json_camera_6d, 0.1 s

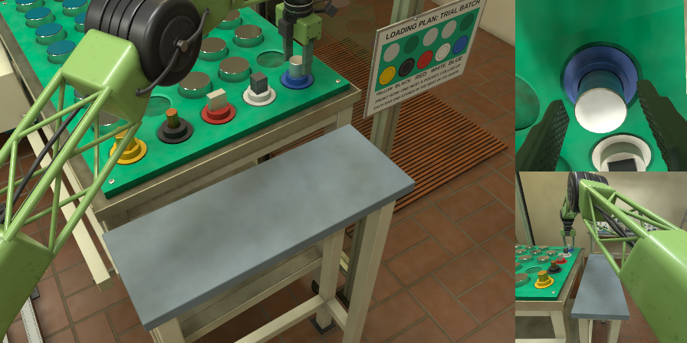R 95 -257 1179, 4 69 72, 56 59 -59, 62. Base. Camera 755, -4 -69 -72
{"arm": {"position": [0.095, -0.257, 1.179], "rotation": [0.831, -0.424, 0.361, 0.555, 0.586, -0.590], "gripper": 0.062}, "base": [0.000, 0.000, 0.000]}

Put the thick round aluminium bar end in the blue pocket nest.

{"arm": {"position": [0.094, -0.265, 1.169], "rotation": [0.831, -0.424, 0.360, 0.555, 0.587, -0.589], "gripper": 0.062}, "base": [0.000, 0.000, 0.000]}
